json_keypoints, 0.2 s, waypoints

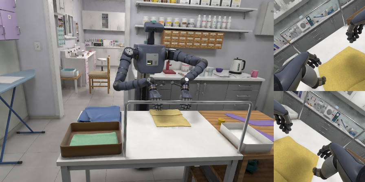R 584 -109 105, 20 10 -97, 98 -10 19, 42, tips 15 18 124, 21 75 125, 4 75 125, -13 76 122, -28 78 109. L 616 68 106, 15 -17 -97, -95 25 -19, 42, tips 15 -18 124, 21 -75 125, 4 -75 125, -13 -76 122, -28 -78 110. Base. Camera 1665 -623 614, -91 28 -31, 28 96 4
{"right": {"points": [559.9, -121.6, 222.4, 553.6, -106.1, 99.6, 614.3, -112.5, 111.4], "thumb": [15.2, 18.2, 124.3], "index": [21.0, 75.3, 125.3], "middle": [3.9, 75.5, 125.3], "ring": [-12.7, 75.8, 121.6], "little": [-27.8, 78.1, 109.0]}, "left": {"points": [597.7, 89.4, 222.9, 586.2, 76.2, 100.2, 645.1, 60.7, 112.0], "thumb": [15.0, -18.0, 124.2], "index": [21.1, -75.0, 125.0], "middle": [4.3, -75.2, 125.5], "ring": [-12.7, -75.8, 121.6], "little": [-27.6, -78.0, 109.5]}, "base": [0.0, 0.0, 0.000]}

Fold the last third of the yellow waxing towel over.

{"right": {"points": [595.6, -127.2, 209.8, 582.7, -110.8, 87.6, 644.0, -117.3, 96.1], "thumb": [15.1, 18.4, 124.3], "index": [21.2, 75.6, 125.8], "middle": [4.0, 75.5, 125.4], "ring": [-12.9, 76.1, 121.5], "little": [-28.0, 77.4, 109.2]}, "left": {"points": [633.2, 84.2, 210.7, 615.3, 72.5, 88.6, 675.2, 57.3, 97.2], "thumb": [15.0, -17.6, 124.3], "index": [21.1, -75.8, 124.9], "middle": [4.3, -75.5, 125.5], "ring": [-12.7, -75.9, 121.6], "little": [-27.8, -77.2, 109.3]}, "base": [-0.1, 0.0, 0.000]}
